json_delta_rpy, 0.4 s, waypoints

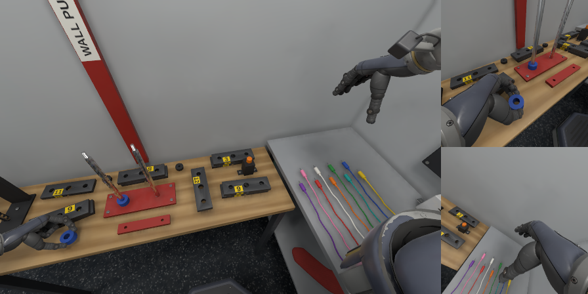R 418 -419 1147, 0 0 -100, 100 0 0, 96, tips 15 -12 123, 21 106 124, 4 106 125, -13 107 122, -28 104 102. L 392 406 802, -14 -52 -84, -97 26 0, 30, tips 15 -24 124, 24 -68 126, 6 -70 125, -9 -40 60, -21 -40 55. Base. Head -12 48. Camera 110 -17 1416, 66 -15 -74, -22 -98 0

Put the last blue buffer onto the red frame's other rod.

{"right": {"position": {"x": -0.1, "y": -0.3, "z": 0.1}}, "left": {"position": {"x": 12.5, "y": -33.3, "z": 85.5}, "rotation": {"roll": 0.1, "pitch": 0.0, "yaw": 4.2}, "grip": 0.16, "thumb": {"thumb_x": 1.0, "thumb_y": -14.4, "thumb_z": -3.5}, "index": {"index_x": -1.2, "index_y": 8.9, "index_z": -2.1}, "middle": {"middle_x": -0.1, "middle_y": 6.0, "middle_z": -1.4}, "ring": {"ring_x": -1.0, "ring_y": -1.0, "ring_z": -2.8}, "little": {"little_x": 0.1, "little_y": -1.0, "little_z": -2.7}}}
